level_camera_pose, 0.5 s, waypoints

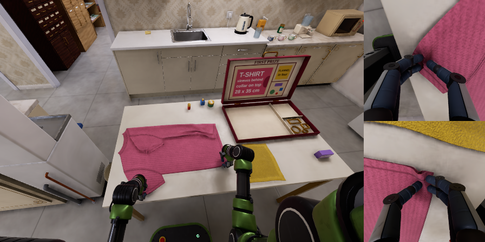R 261 830 390, 0 100 0, 38 0 -92, 7, tips 0 -13 146, 12 11 146, -12 12 146. L -207 829 220, 0 100 0, 14 0 99, 8, tips 0 13 145, 12 -11 147, -12 -13 146. Base. Head -6 49. Camera 847, 0 75 66, 100 0 0
R565707348500600500538500408007t500500500i500500500m500500500 L448707305500600500514500599008t500500500i500500500m500500500 B500500500 E500500

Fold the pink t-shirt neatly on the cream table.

R565708349500600500538500408000t500509500i500493500m500491500 L448708307500600500514500599000t500491500i500509500m500507501
